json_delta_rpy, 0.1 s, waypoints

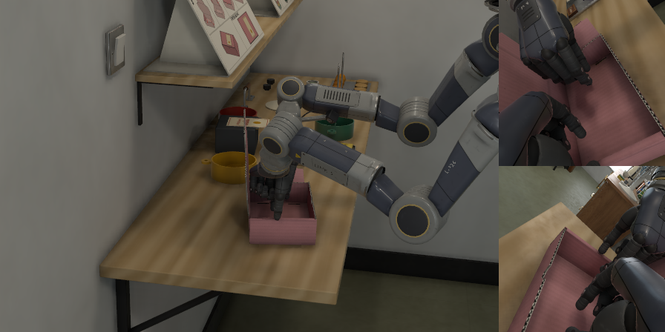R 534 -131 61, 2 15 -99, -10 98 14, 11, tips 15 28 124, 16 65 125, 6 44 75, -10 40 66, -21 39 59. L 538 -3 72, 2 2 -100, -32 95 2, 16, tips 17 -27 123, 16 -73 125, 6 -44 74, -10 -41 66, -21 -39 59. Base. Camera 268 1590 799, 19 -91 -36, -98 -21 2

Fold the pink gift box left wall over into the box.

{"right": {"position": {"x": -2.0, "y": -0.4, "z": 0.0}, "rotation": {"roll": 0.0, "pitch": -0.2, "yaw": 0.0}, "thumb": {"thumb_x": 0.1, "thumb_y": 0.8, "thumb_z": 0.2}, "index": {"index_x": -0.5, "index_y": 0.1, "index_z": -0.2}, "middle": {"middle_x": -0.1, "middle_y": -0.1, "middle_z": -0.2}, "ring": {"ring_x": -0.1, "ring_y": 0.1, "ring_z": -0.5}, "little": {"little_x": 0.2, "little_y": 0.0, "little_z": 0.0}}, "left": {"position": {"x": -2.0, "y": -0.4, "z": -2.0}, "rotation": {"roll": -0.7, "pitch": -0.1, "yaw": -0.1}, "grip": 0.19, "thumb": {"thumb_x": -2.2, "thumb_y": 1.4, "thumb_z": 1.2}, "index": {"index_x": -1.0, "index_y": 1.0, "index_z": 0.0}, "middle": {"middle_x": -0.1, "middle_y": 0.5, "middle_z": -0.5}, "ring": {"ring_x": 0.0, "ring_y": 0.0, "ring_z": -0.7}, "little": {"little_x": 0.3, "little_y": 0.0, "little_z": 0.1}}, "base": {"forward": -0.6, "left": 0.2, "turn_left": 0.0}}
